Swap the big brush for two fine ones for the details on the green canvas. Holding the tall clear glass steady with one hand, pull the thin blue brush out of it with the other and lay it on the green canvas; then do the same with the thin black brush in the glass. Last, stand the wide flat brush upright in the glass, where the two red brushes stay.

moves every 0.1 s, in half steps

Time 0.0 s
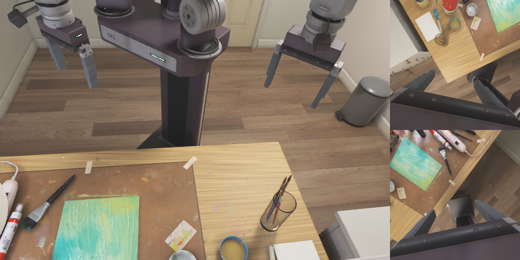C549 R429612392500600500416500554110e430525453 L565601374500600500416500554110e526518422

R500498502 L500498502
R500502502 L500502502
R498514501e500514500 L498512501e500514500
R498528501e500530500 L498528501e500530500
R500542502e500542500 L498540501e500542500
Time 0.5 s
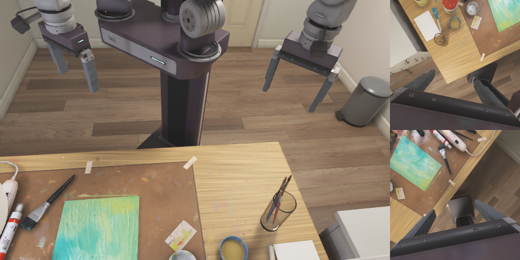C549 R429616392500600500416500554110e430528453 L565604374500600500416500554110e527521422

R500550502e500544498 L500550502e502544499
R500550502e500544498 L500550502e502544499
R498544501e500542500 L499542504e500542500
R497540503e500542500 L499538504e500542500
R497538503e500542500 L497538503e500542500
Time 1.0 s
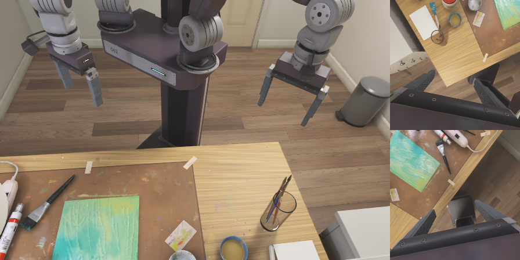C549 R429629392500600500416500554110e430540452 L565618374500600500416500554110e527532422

R500542502e500542500 L498540501e500542500
R500540502e500542500 L500540502e500542500
R500540502e500542500 L500538502e500542500
R500538502e500542500 L500538502e500542500
R500540502e500542500 L498540501e500542500
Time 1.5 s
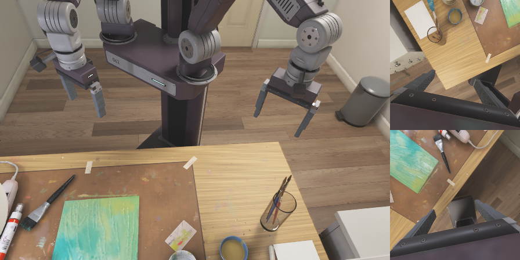C549 R429641392500600500416500554110e430551452 L565629374500600500416500554110e527543422

R500534502e500540502 L498534501e500542500
R498524501e501536504 L500522502e500536502
hold
hold
hold
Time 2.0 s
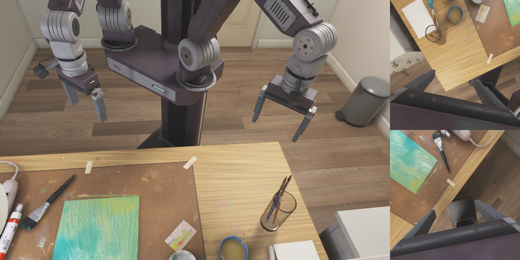C549 R429645392500600500416500554110e430558453 L565633374500600500416500554110e526550422

hold
hold
R500500502 L503506495495500503500
L509516488488500507500
L518526480480500513500
L524536471473500516500
